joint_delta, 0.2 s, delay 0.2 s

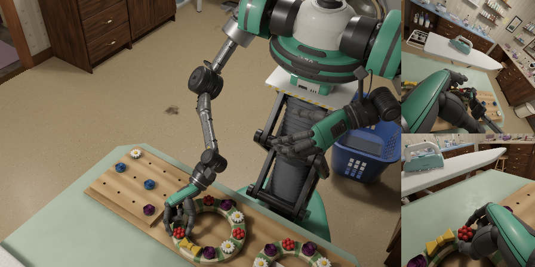R joints 37 20 -51 78 -11 -58 125, 638 -106 43, 56 40 -73, 58 -81 1, 20, tips 17 23 124, 17 70 125, 7 45 62, -10 43 56, -22 42 51. L joints 27 45 -10 132 71 -65 77, 432 76 374, -2 -90 -44, -99 -3 12, 96, tips 15 12 123, 21 -106 124, 4 -106 125, -13 -107 122, -28 -104 102. Torso joints 330. Camera 1141 282 1021, -61 -39 -69, -54 84 1

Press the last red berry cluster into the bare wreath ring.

R504506505519513484487513t499491500i499510500m500499505r500498504l501498502
